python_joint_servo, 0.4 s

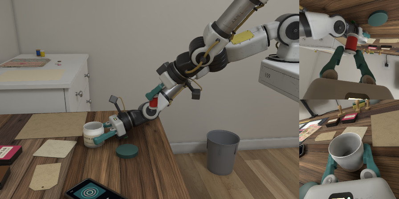R joints 18 109 62 44 -53 -20 154, 737 -74 29, 92 30 -26, 31 -95 0, 61. L joints -6 41 20 105 13 -8 -29, 554 -57 168, 60 -38 -71, 54 84 0, 25. Torso joints 649. Camera 658 674 409, -12 -94 -33, -99 12 1
right.servo_j([0.314, 1.896, 1.078, 0.762, -0.916, -0.346, 2.682])
right.gripper.move(0.061)
left.servo_j([-0.105, 0.712, 0.357, 1.832, 0.218, -0.144, -0.515])
left.gripper.move(0.025)
torso.move(0.649)

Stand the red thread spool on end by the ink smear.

right.servo_j([0.309, 1.898, 1.079, 0.756, -0.909, -0.340, 2.681])
right.gripper.move(0.072)
left.servo_j([-0.102, 0.714, 0.359, 1.831, 0.215, -0.146, -0.514])
left.gripper.move(0.000)
